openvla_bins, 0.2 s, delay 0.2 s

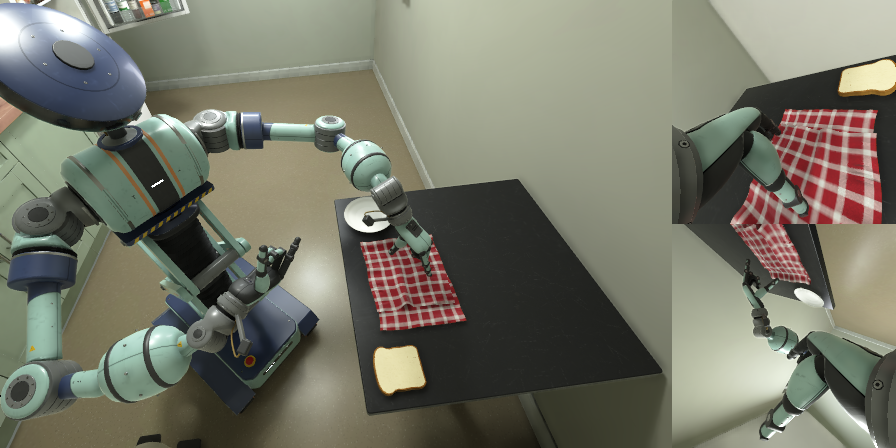R -110 44 650, 40 -87 -28, 42 -9 90, 72, tips 15 -12 123, 15 106 124, 6 44 75, -10 40 66. L 205 105 886, 4 67 74, -78 -45 44, 72, tips 15 12 123, 15 -106 124, 6 -44 75, -10 -41 66. Camera 826, -5 -66 -75

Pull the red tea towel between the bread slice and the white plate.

142 165 111 185 114 155 190 128 128 128 128 128 128 128 128 128 128 128 128 128 128 128 128 128 128 190 128 128 128 128 128 128 128 128 128 128 128 128
